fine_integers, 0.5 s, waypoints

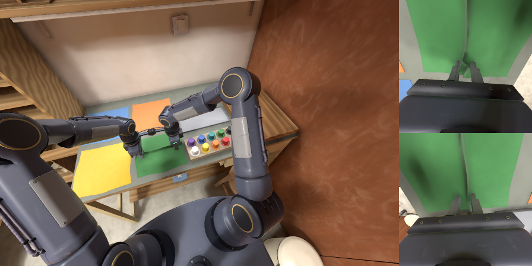R 476 -51 13, 0 0 -100, 100 -6 0, 25. L 485 128 13, 0 0 -100, -100 6 0, 24. Base. Camera 42 -25 674, 57 -21 -80, -34 -94 0
47608,-5069,1340,-22843,-21566,-5,2456,48499,12762,1343,-21578,22815,-26,2384,0,0,0

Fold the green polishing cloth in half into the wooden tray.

47589,-5127,1072,-22829,-21556,11,1943,48477,12799,1073,-21583,22804,8,1870,2,1,0
